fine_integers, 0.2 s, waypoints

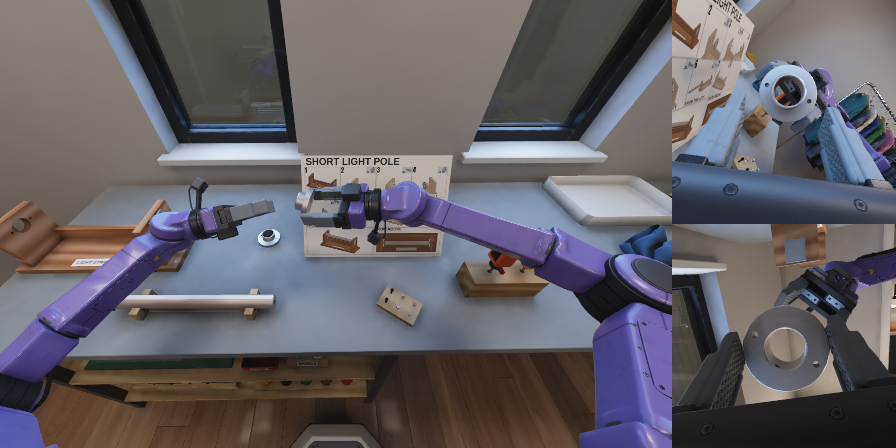R 547 54 247, 22 95 -21, -98 21 -5, 71. L 544 159 247, 23 -96 14, -75 -8 66, 64. Base. Head 0 45. Camera 132 2 605, 71 0 -71, 0 -100 0
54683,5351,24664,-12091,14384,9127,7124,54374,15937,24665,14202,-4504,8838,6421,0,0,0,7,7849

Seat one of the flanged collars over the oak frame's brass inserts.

54510,575,25207,-13728,13141,7477,6121,54420,16836,24617,16532,-5333,9083,6421,-3,0,-1,4,7850
